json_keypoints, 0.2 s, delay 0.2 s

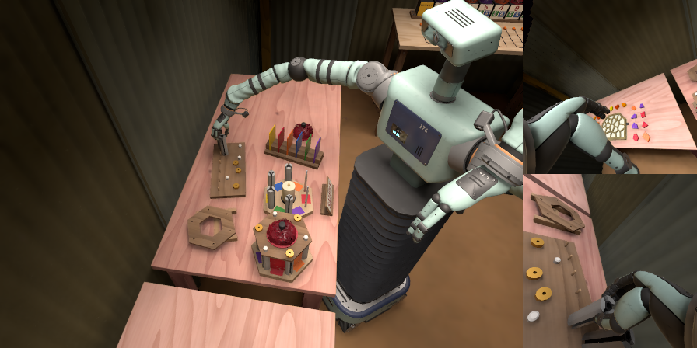R 499 -591 990, 0 0 -100, 99 14 0, 22, tips 13 22 104, 21 56 105, 5 56 105. L 422 341 1529, 0 0 -100, -100 0 0, 81, tips 13 10 103, 18 -89 104, 3 -90 105. Base. Camera 791 481 1987, -27 -60 -76, -90 44 -3
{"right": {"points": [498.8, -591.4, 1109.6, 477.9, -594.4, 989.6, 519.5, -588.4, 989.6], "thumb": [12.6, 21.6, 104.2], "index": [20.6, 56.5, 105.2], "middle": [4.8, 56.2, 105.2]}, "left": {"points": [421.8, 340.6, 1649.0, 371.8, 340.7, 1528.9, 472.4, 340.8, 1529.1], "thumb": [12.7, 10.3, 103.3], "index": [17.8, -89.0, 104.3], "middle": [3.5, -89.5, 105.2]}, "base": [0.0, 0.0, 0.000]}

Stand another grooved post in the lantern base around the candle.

{"right": {"points": [491.0, -578.9, 1160.0, 477.4, -581.8, 1040.0, 504.4, -576.5, 1039.9], "thumb": [14.5, 39.9, 99.3], "index": [19.1, 48.6, 102.8], "middle": [4.5, 46.7, 101.5]}, "left": {"points": [421.6, 341.0, 1649.0, 371.6, 341.0, 1528.8, 472.2, 341.1, 1529.1]}, "base": [-0.1, 0.1, 0.000]}
